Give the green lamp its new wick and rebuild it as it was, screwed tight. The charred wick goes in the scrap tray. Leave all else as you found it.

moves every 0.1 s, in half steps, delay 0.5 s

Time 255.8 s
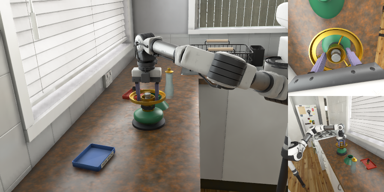C521 R498605502500600499600500494063e554554431

R500500500500500500479
hold
hold
hold
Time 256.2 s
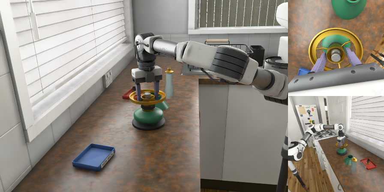C521 R498604502500600499594500533063e556550432

hold
hold
hold
hold
R500502500500522500500
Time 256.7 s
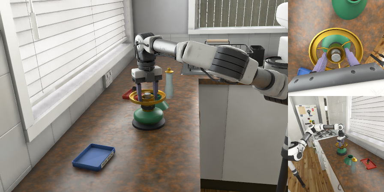C521 R498604502500600500594500533055e556550432

R500502500500548500500
R500502500500576500500
R500502500500596500500
R500502500500606500500e485538494
R500502500500608500500
R498502499500608500500
R498502499500608500500
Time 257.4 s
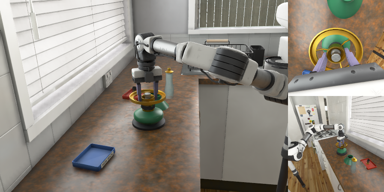C521 R498604502500600500598500518055e555551432

R498502499500608500500
R498502499500610500500
R498502499500610500500
R498502499500608500500e500500500
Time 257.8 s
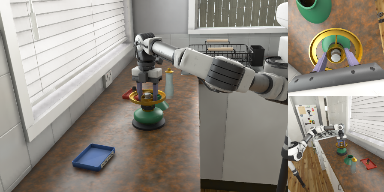C521 R498604502500600500586500449055e553558431

R498502499500606500500
R498502499500608500500
R497502501500608500500e503496499
R497502501502608501500
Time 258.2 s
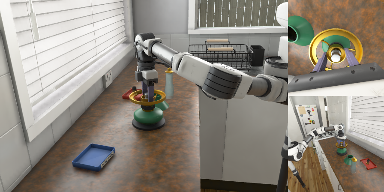C521 R498605502500600499525499403055e551563430

R497502501502608501500e498506499
R499502502502608501500e501498498
R499502502502606501500e505488498
R499502502502606501500
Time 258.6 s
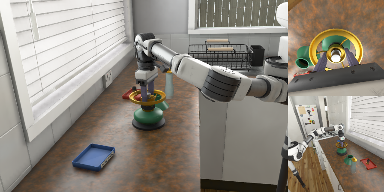C521 R498605502500600499449500414055e550565430

R499502502502608501500e496514498
R499502502502608501500e501498498
R499502502500608500500
R500502500500608500500
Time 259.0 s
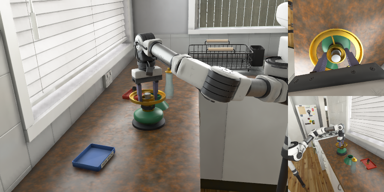C521 R498605502500600499403500474055e550564430

R502502501500608500500e503496499
R502502501500608500500e505490498
R502502501500608500500
R502502501500608500500e500500500
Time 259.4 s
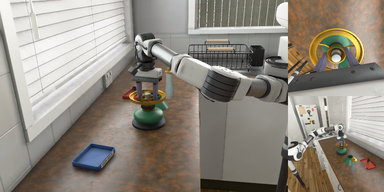C521 R498605502500600499413501549055e550564430

R502502501500608500500e503492499
R500502500500604500500
R501502498500588500500
R501502498500564500510
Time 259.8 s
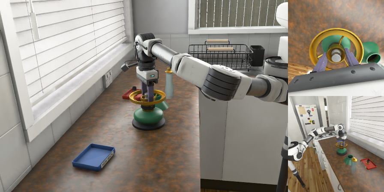C521 R498605502500600499472501596055e551564430

R501502498500534500508
R501502498500512500500
hold
hold
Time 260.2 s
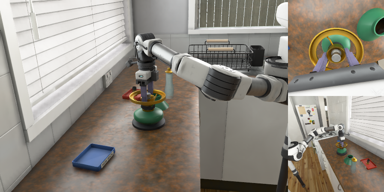C521 R498605502500600499547501588055e550564430

hold
hold
hold
R500498500500478500500
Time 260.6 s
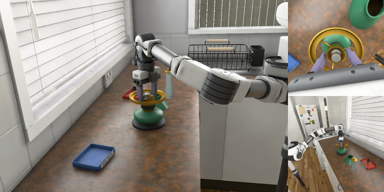C521 R498605502500600499571501570065e550566430

R500498500500452500500
R500498500500424500500
R499500502501406498500
R499500502501396498500
R500500500500392500500
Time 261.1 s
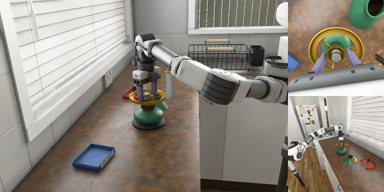C521 R498605502500600499570501571063e550566430

R500500500500392500500e512466502
R502500501500392500500
R502500501500392500500
R500500500500394500500e504488502
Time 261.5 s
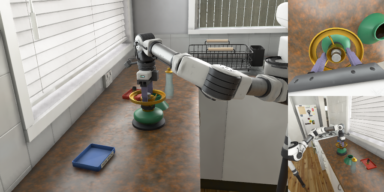C521 R498605502500600500520500598063e551563430

R498500499500394500500e500500500
R499500502500392500500
R500500500500392500500e500502500
R502500501500392500500e499506497
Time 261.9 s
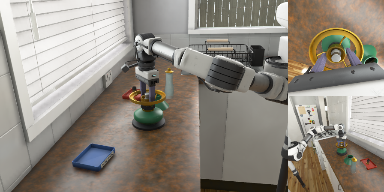C521 R498605502500600499445501584063e553557431

R500502500500392500500
R500500500500392500500e500500500
R500498500500394500500
R500500500500394500500e499506497
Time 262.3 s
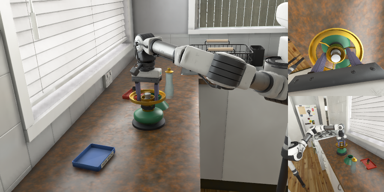C521 R498605502500600499402500521063e554554431

R500500500500392500500e499506497
R500502500500392500500
R500500500500392500500e500500500
R500498500500392500500e498502499
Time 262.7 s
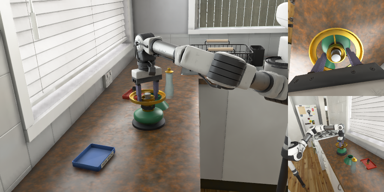C521 R498605502500600499416500446063e554554431

R500500500500392500500e496508498
R500500500500392500500e498504499
R500500500500394500500
R500500500500394500500e500502500
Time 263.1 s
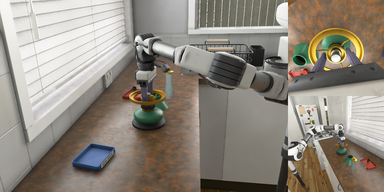C521 R498605502500600499477499403063e554554431

R500500500500392500500e498506499
R500502500500392500500e500500500
R500500500500392500500e499500502
R502500501500396500500
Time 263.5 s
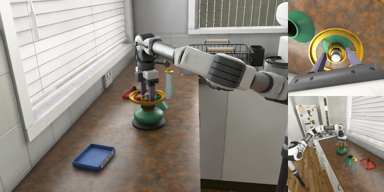C521 R498605502500600500552500415063e554555431

R500500500500414500500
R500498500500436500500e505484503
R500500500500464500500
hold
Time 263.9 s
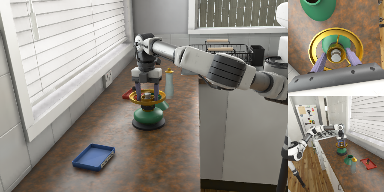C521 R498605502500600499597500476063e554555431

hold
R500500500500502500479
hold
hold
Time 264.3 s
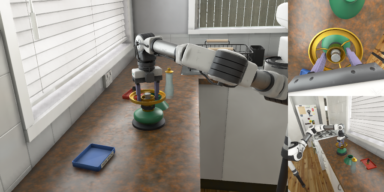C521 R498605502500600499595500532063e555553431

hold
hold
hold
hold
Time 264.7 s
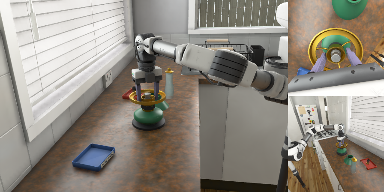C521 R498605502500600499594500533063e555552431

hold
R500500500500522500500
R500500500500548500500
R500498500500576500500
R500498500500598500500
R500498500500608500500
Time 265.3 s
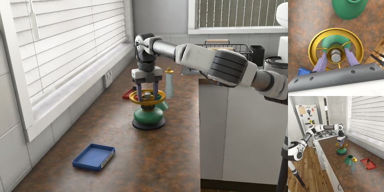C521 R498605502500600499594500533055e555553431

R498498499500610500500
R498498499500610500500
R498498499500612500500
R498498499500612500500e488532501
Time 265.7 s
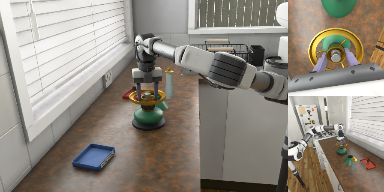C521 R498605502500600500600500502055e554555431

R498498499500610500500e496512500
R498500499500610500500e499498502
R498500499500610500500
R498502499500612500500e498508499
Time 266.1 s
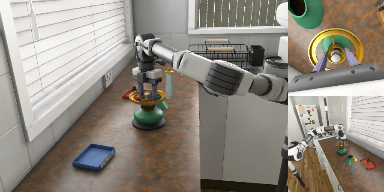C521 R498605502500600500572500431055e552561430

R499502502500612500500e503494499
R499504502500610500500
R499504502500610500500
R499506502502612501500e503496499
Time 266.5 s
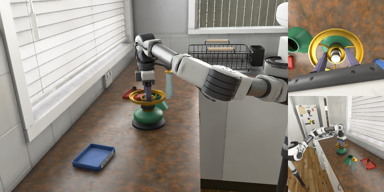C521 R498605502500600500500500400055e551564430

R499506502502612501500
R499506502502612501500
R499508502502612501500e499506497
R501508503502612501500e504492497
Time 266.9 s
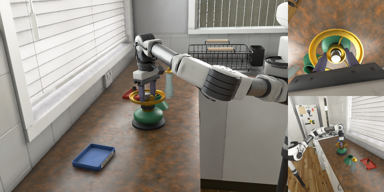C521 R498605502501600499428500430055e550564430

R501510503502610501500e502502496
R502510501502610501500e500510496
R502512501502612501500e502500496
R502512501502612501500e503502495
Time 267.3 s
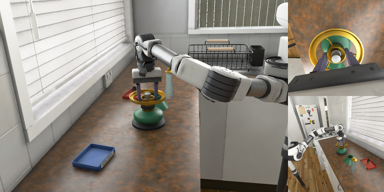C521 R498605502500600499400500503055e550565430

R502512501500610500500e497518496
R502512501501600498500e502504496
R502512501501590498500e505494496
R502512501501576498500
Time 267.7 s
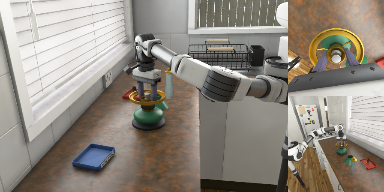C521 R498605502500600499433501574055e550565430

R502512501501564498500
R500512500501552498500
R500512500501542498500
R500512500501534498500
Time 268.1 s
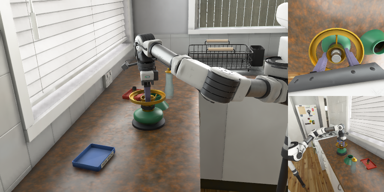C521 R498605502500600499503501600055e550565430

R502512501500526500500
hold
hold
R500512500
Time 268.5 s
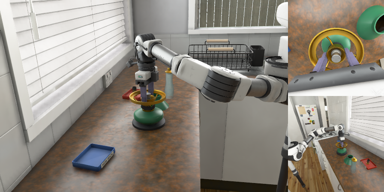C521 R498605502500600499546501589055e550565430

hold
hold
R500506500
R500500500501502498510
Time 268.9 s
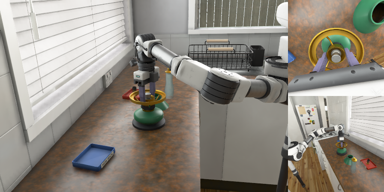C521 R498605502500600499560501580055e550566430

R500500500501500498509
hold
hold
hold
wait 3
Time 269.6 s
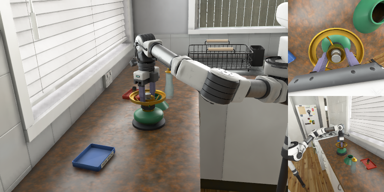C521 R498605502500600499560501580055e550566430

R500482500
R502460501
R506434505500502504500
R510424514501502507486
R528442537503502515500
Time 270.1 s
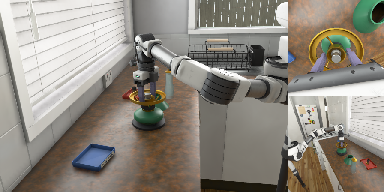C521 R498605502501600500560500580064e550566430

R543470561508502524500
R553486575511504531500
R557492581515506532500
R558494584516506533500
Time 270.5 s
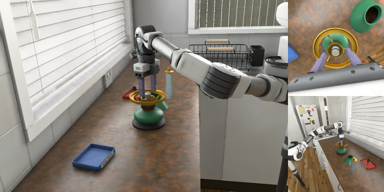C521 R499595503499600500561501579064e550562431

R559494585520506531500
R559494585523506530500
R559494585525506529500
R561492586526508527500
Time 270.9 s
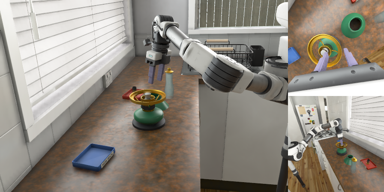C521 R508589516481598506562508578050e552557432

R561492586528508524500e477510531
R559494585531508523500e464530540
R553502584532508521500e463530544
R534526578533510519500
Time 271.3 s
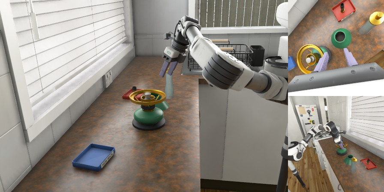C521 R520587534459589520563511577050e552555433

R516548569530510516500
R500552547524508510500
R491544527514504507500
R491526509505502503500
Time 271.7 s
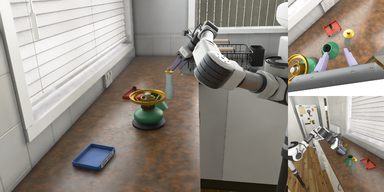C521 R533586552446574540565507575050e548557439

hold
R498502499
R498500499500500500500
hold
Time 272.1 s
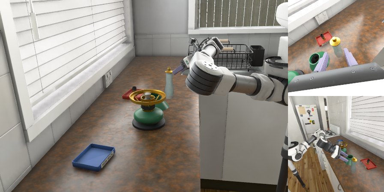C521 R536595565442559556569500572050e542564445

R500500500
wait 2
R492508507
R482516518
R471528530
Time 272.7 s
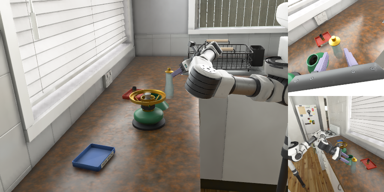C521 R535597565442558557570500571050e541567445

R462538539
R463536537e483530529
R468530531e486526527
R477522522
R485514515
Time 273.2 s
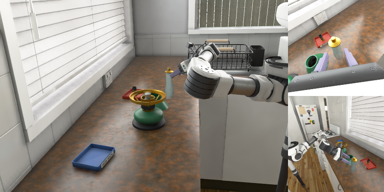C521 R532599568442558557570500571050e540568447

R492508507
hold
R500500500
R500500500500500500497
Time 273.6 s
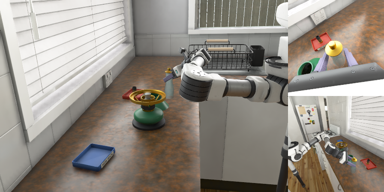C521 R525606575442558557570500571050e537573453

R500500500
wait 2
R500500500500500500497
hold
R500500500500500500497
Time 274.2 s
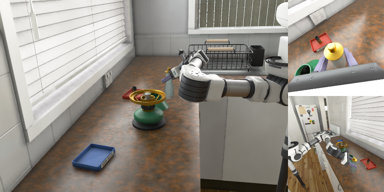C521 R523608576442558557570500571050e536574454

hold
R500500500500500500497
hold
R500500500500500500497
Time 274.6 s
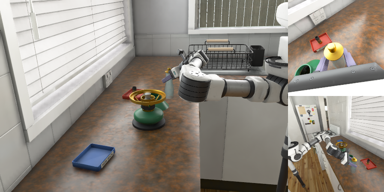C521 R523608576442558557570500571044e536574454

hold
hold
hold
R500482500
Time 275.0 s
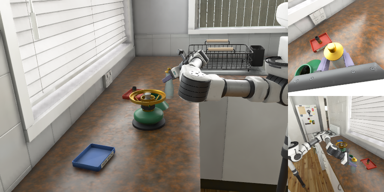C521 R523608576442558557570500571038e536574454

R498464495500498500500
R492440476500494500500
R483426455500488500500
R473422434500482500500
R468430423500480500500
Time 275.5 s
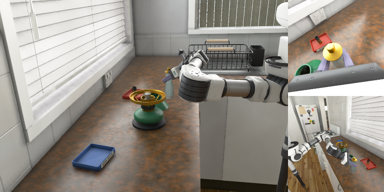C521 R523608576442558557570500571037e536574454

R464440414500478500500e533482441
R463446411500478500500
R461448410500478500500
R462448408500478500500
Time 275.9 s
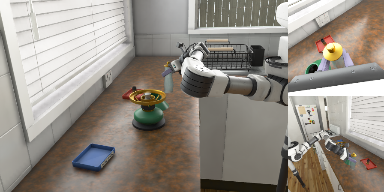C521 R522597571439558554567500574037e539567451

R461452405500476500500
R460458403500476500500
R460466403499478502500e539504446
R460472400499478502500
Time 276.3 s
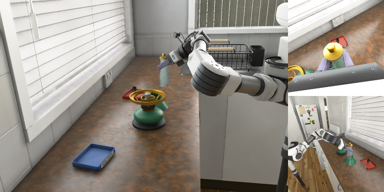C521 R515584554432558545555500584037e546563438

R458476399500478500500
R460480400500478500500
R467490413500480500500
R472502429500484500500
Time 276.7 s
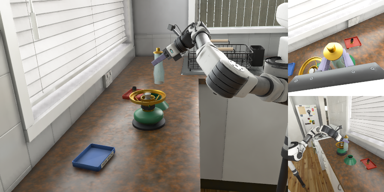C521 R507574534426558533540499592037e555560426

R482518457500490500500
R491528482
R499522497e497516496
hold
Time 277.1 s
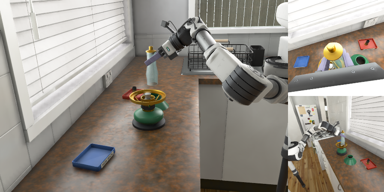C521 R498568513421558521525500597037e564561416

hold
hold
hold
R500510500
